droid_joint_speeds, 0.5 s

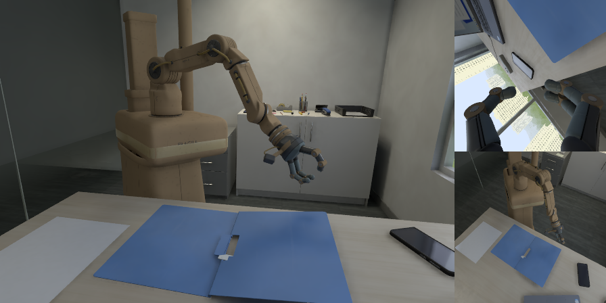R joints -23 68 83 21 -27 -163, 556 184 874, 75 21 -62, -65 15 -74, 38, tips 0 -26 109, 10 26 109, -10 26 109. Torso joints 489. Camera 949 -366 1107, -79 56 -26, 57 82 1

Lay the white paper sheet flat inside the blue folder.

[0.34, -0.21, 0.21, -0.95, 0.91, -0.02, 0.65, 0.000, 0.000, 0.000, 0.000, 0.000, 0.000, 0.000, 0.000, 0.000, 0.000]
